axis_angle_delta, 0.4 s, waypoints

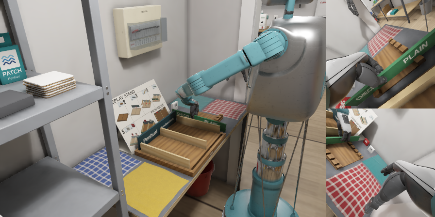R 342 -276 213, 0 0 -100, 97 24 0, 96, tips 15 -12 123, 21 106 124, 4 106 125. L 456 75 55, 0 0 -100, -7 100 0, 4, tips 15 -38 124, 21 -56 125, 5 -56 125. Base. Camera -235 1237 742, 57 -71 -42, -79 -61 -4

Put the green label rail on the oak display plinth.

right position: 0.0 0.0 0.0
left position: -0.4 0.0 10.2; gripper: 0.0; thumb: 0.2 -1.8 -0.7; index: -0.1 1.2 -0.5; middle: -0.1 0.6 -0.3
base: 0.0 0.0 0.0
